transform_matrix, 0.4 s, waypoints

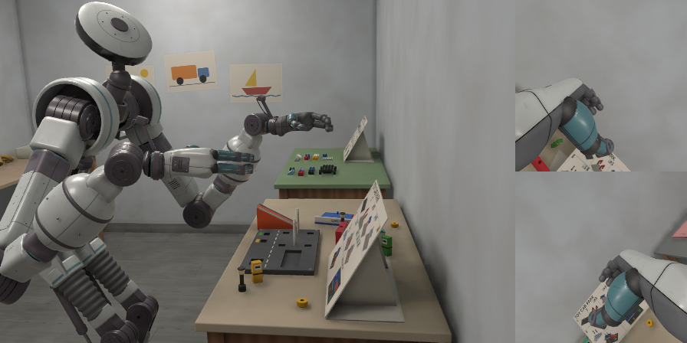R 591 -420 394, 58 80 -13, 81 -59 -2, 70, tips 22 13 154, 30 103 155, 6 103 155. L 755 80 412, 48 -87 -9, -88 -47 -4, 70, tips 22 -13 153, 30 -103 155, 6 -102 154. Base. Camera 849 -1588 601, -17 97 -20, 99 16 -4
right matrix: 0.096 0.807 0.582 0.591 0.094 -0.590 0.802 -0.420 0.991 -0.023 -0.132 0.394; gripper: 0.070; thumb: 0.022 0.013 0.154; index: 0.030 0.103 0.155; middle: 0.006 0.103 0.155
left matrix: 0.006 -0.879 0.476 0.755 -0.098 -0.474 -0.875 0.080 0.995 -0.041 -0.089 0.412; gripper: 0.070; thumb: 0.022 -0.013 0.153; index: 0.030 -0.103 0.155; middle: 0.006 -0.102 0.154
base: 0.000 0.000 0.000

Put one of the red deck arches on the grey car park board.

right matrix: 0.164 0.875 0.455 0.632 0.257 -0.484 0.837 -0.339 0.952 -0.020 -0.304 0.344; gripper: 0.053; thumb: 0.022 0.020 0.154; index: 0.030 0.093 0.155; middle: 0.006 0.093 0.155
left matrix: 0.044 -0.968 0.247 0.789 -0.273 -0.249 -0.929 0.093 0.961 -0.026 -0.275 0.322; gripper: 0.043; thumb: 0.022 -0.027 0.153; index: 0.030 -0.090 0.155; middle: 0.006 -0.090 0.154
